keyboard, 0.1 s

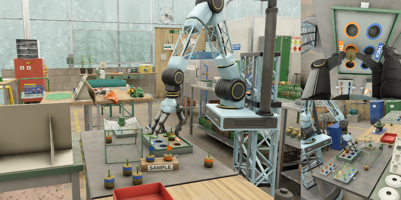R 106 374 1272, -1 100 2, -95 0 -31, 30, tips 0 -27 176, 30 99 175, 0 26 178, -30 99 175. Base. Camera 451, 0 16 99, 100 1 0

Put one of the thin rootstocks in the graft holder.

> f5 x15
